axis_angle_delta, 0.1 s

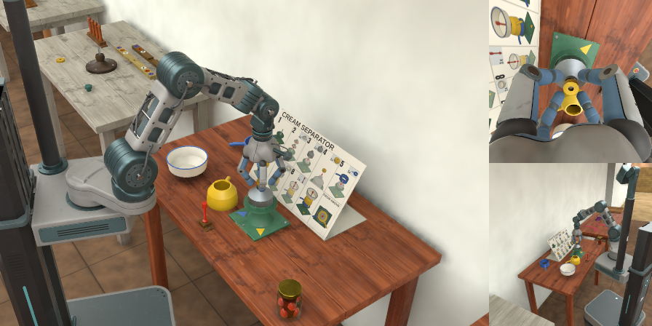R 555 0 160, 0 0 -100, -98 18 0, 41, tips 0 -30 157, 31 0 158, 0 30 158, -30 0 158. Base. Camera 197 -1358 1216, 18 80 -58, 98 -22 0

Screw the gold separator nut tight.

position: 0.0 0.1 0.0; rotation: 0.00 0.00 1.00 18.0; gripper: 4.2; thumb: 0.0 0.0 -0.1; index: 0.0 0.0 0.0; middle: 0.0 0.1 -0.1; ring: 0.0 0.0 0.0
